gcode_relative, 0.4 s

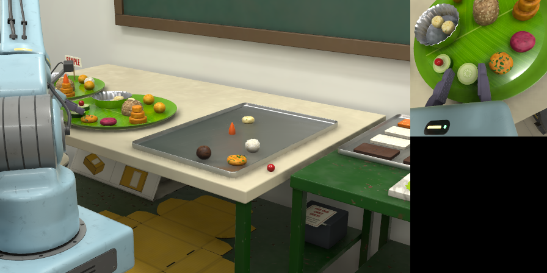R 482 405 28, 79 -30 -54, -35 -94 0, 47. Camera -417 -755 435, 73 60 -32, 63 -77 0

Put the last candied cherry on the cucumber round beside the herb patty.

G91 G1 X0.1 Y-54.3 Z31.9 A1.3 B4.1 C-3.6 S26.1
